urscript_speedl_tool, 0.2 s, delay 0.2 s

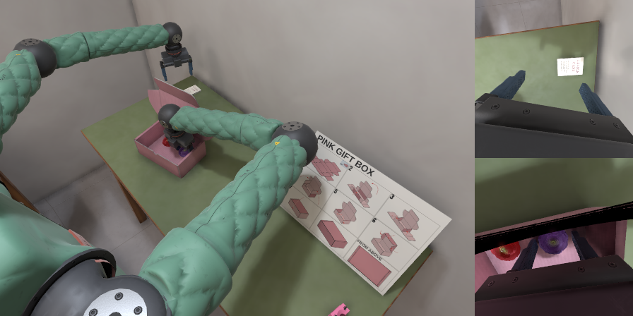R -230 940 848, 8 99 11, 81 0 -58, 67. L -287 836 1223, -4 99 9, 93 0 36, 107. Base. Camera 959, -2 76 65, 100 2 0

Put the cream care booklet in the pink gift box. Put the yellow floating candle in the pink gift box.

speedl(in_tool([0.028, 0.040, -0.229, 0.00, 0.00, 0.00]), a=5) # right
rq_move(92) # right
speedl(in_tool([-0.013, 0.040, 0.116, 0.01, -0.01, -0.16]), a=5) # left
rq_move(6) # left
set_base([0.000, 0.001, 0.00])
